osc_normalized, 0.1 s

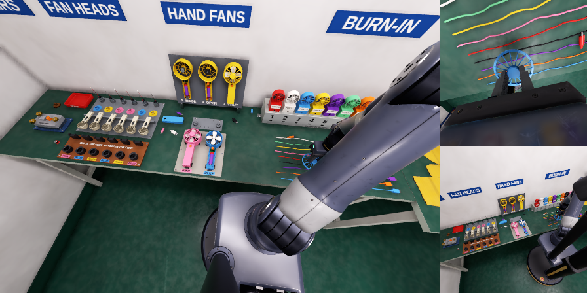R 351 -218 99, 0 0 -100, 2 -100 0, 26. Base. Camera 7 160 743, 49 6 -87, 11 -99 0

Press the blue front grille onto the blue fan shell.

[0.038, 0.160, -0.004, -0.011, 0.007, 0.010, 0.63, 0.000, 0.000, 0.000]
